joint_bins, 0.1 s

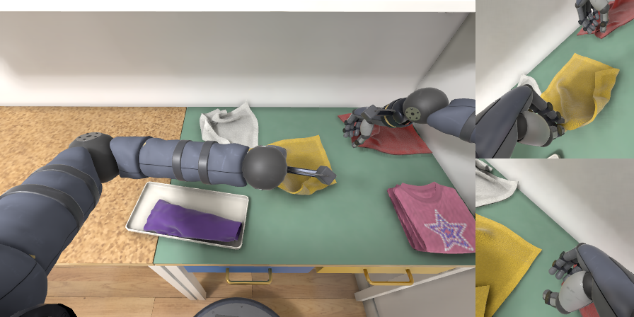R joints 88 56 -106 88 -101 39 -154, 622 -292 899, -5 6 -100, 97 25 -3, 26, tips 15 26 125, 21 68 126, 4 67 125, -13 68 122, -27 70 110. L joints 66 15 -85 114 28 -93 87, 453 -60 910, 3 -7 -100, -99 13 -4, 0, tips 15 -37 125, 22 -50 125, 4 -50 126, -12 -47 121, -28 -49 109. Torso joints 697. Base. Head 5 52. Camera 125 6 1402, 61 5 -79, 9 -100 0

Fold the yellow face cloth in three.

130 133 126 133 127 124 129 70 128 128 128 128 128 128 128 128 128 128 128 128 128 128 128 132 129 132 129 133 129 127 0 128 128 128 128 128 128 128 128 128 128 128 128 128 128 128 128 128 128 128 128 128
